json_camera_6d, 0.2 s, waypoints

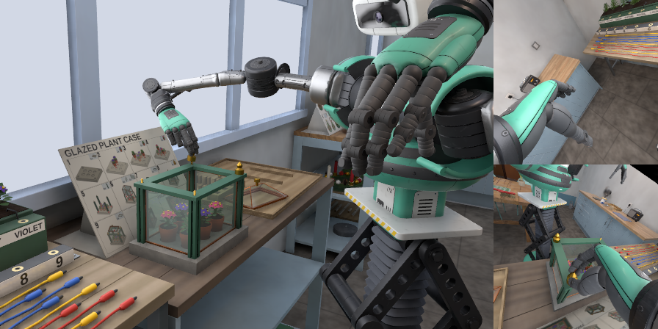R -161 -41 1318, 33 91 27, 41 12 -90, 8, tips 13 34 124, 24 56 125, 6 57 125, -10 43 56, -22 41 51. L 145 -13 450, -4 97 26, 82 -12 57, 96, tips 15 12 123, 21 -106 124, 4 -106 125, -13 -107 122, -28 -104 102. Base. Camera 550, 5 -96 -26
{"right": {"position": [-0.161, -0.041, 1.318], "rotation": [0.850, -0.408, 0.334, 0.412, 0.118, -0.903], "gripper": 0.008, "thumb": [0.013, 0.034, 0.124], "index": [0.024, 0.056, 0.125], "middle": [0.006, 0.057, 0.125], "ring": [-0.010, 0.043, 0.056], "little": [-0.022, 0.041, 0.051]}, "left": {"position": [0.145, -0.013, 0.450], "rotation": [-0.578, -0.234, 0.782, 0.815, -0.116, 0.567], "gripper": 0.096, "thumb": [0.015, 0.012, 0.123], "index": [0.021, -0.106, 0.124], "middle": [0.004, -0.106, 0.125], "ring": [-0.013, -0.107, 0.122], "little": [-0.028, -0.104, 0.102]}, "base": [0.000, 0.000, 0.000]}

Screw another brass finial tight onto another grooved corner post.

{"right": {"position": [-0.160, -0.042, 1.318], "rotation": [0.850, -0.408, 0.334, 0.412, 0.119, -0.903], "gripper": 0.000, "thumb": [0.015, 0.040, 0.122], "index": [0.022, 0.051, 0.123], "middle": [0.006, 0.055, 0.124], "ring": [-0.010, 0.042, 0.056], "little": [-0.021, 0.041, 0.051]}, "left": {"position": [0.146, -0.013, 0.450], "rotation": [-0.578, -0.234, 0.782, 0.815, -0.116, 0.567], "gripper": 0.096, "thumb": [0.015, 0.012, 0.123], "index": [0.021, -0.106, 0.124], "middle": [0.004, -0.106, 0.125], "ring": [-0.013, -0.107, 0.122], "little": [-0.028, -0.104, 0.102]}, "base": [0.000, 0.000, 0.000]}
